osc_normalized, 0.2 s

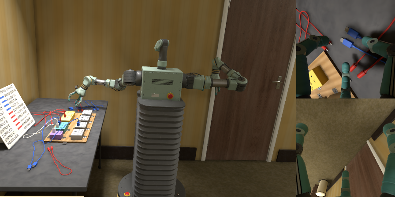R 232 -474 273, 0 0 -100, 100 0 0, 142, tips 0 -82 147, 71 41 147, -71 41 147. L 408 690 66, -14 53 -84, 95 -18 -27, 70, tips 0 43 146, 37 -21 145, -38 -21 146. Base. Camera -1633 252 719, 96 -10 -27, -8 -99 7

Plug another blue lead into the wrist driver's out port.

[0.000, 0.000, 0.000, 0.000, 0.000, 0.000, -1.00, 0.000, 0.000, 0.000, 0.000, 0.000, 0.000, 0.000, 0.000, 0.000, 0.003, 0.001, 0.000, 0.008, -0.008, 0.007, 0.01, 0.000, 0.000, 0.000, 0.000, 0.000, 0.000, 0.000, 0.000, 0.000, 0.000, 0.000, 0.000]
